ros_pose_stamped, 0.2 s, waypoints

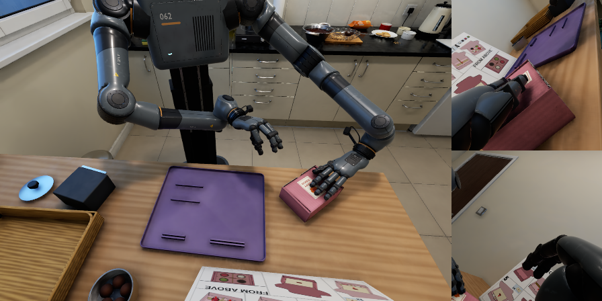R 488 158 1017, 74 24 -63, 60 19 78, 78, tips 16 -1 124, 28 94 125, 6 94 125, -13 40 66. L 589 367 881, 10 -20 -97, -31 92 -22, 30, tips 58 -103 74, 33 -143 95, 6 -155 98, -22 -145 96. Camera 884 -88 1481, -66 18 -73, 27 96 -1
right_pose: {position: {x: 0.4883, y: 0.1578, z: 1.0172}, orientation: {x: 0.530, y: 0.731, z: 0.349, w: 0.251}}
right_gripper: {position: 0.0780}
right_thumb: {thumb_x: 0.0164, thumb_y: -0.0005, thumb_z: 0.1238}
right_index: {index_x: 0.0279, index_y: 0.0940, index_z: 0.1251}
right_middle: {middle_x: 0.0056, middle_y: 0.0940, middle_z: 0.1251}
right_ring: {ring_x: -0.0131, ring_y: 0.0404, ring_z: 0.0665}
left_pose: {position: {x: 0.5885, y: 0.3673, z: 0.8809}, orientation: {x: -0.162, y: 0.980, z: -0.109, w: 0.034}}
left_gripper: {position: 0.0298}
left_thumb: {thumb_x: 0.0584, thumb_y: -0.1030, thumb_z: 0.0742}
left_index: {index_x: 0.0334, index_y: -0.1431, index_z: 0.0955}
left_middle: {middle_x: 0.0056, middle_y: -0.1555, middle_z: 0.0984}
left_ring: {ring_x: -0.0220, ring_y: -0.1451, ring_z: 0.0959}

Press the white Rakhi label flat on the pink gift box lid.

right_pose: {position: {x: 0.4890, y: 0.1581, z: 1.0167}, orientation: {x: 0.530, y: 0.733, z: 0.345, w: 0.252}}
right_thumb: {thumb_x: 0.0165, thumb_y: -0.0004, thumb_z: 0.1238}
right_index: {index_x: 0.0283, index_y: 0.0942, index_z: 0.1251}
right_middle: {middle_x: 0.0056, middle_y: 0.0942, middle_z: 0.1251}
right_ring: {ring_x: -0.0131, ring_y: 0.0401, ring_z: 0.0663}
left_pose: {position: {x: 0.5875, y: 0.3689, z: 0.8763}, orientation: {x: -0.155, y: 0.982, z: -0.099, w: 0.031}}
left_gripper: {position: 0.0255}
left_thumb: {thumb_x: 0.0582, thumb_y: -0.1033, thumb_z: 0.0743}
left_index: {index_x: 0.0334, index_y: -0.1401, index_z: 0.0995}
left_middle: {middle_x: 0.0056, middle_y: -0.1496, middle_z: 0.1052}
left_ring: {ring_x: -0.0220, ring_y: -0.1436, ring_z: 0.0973}
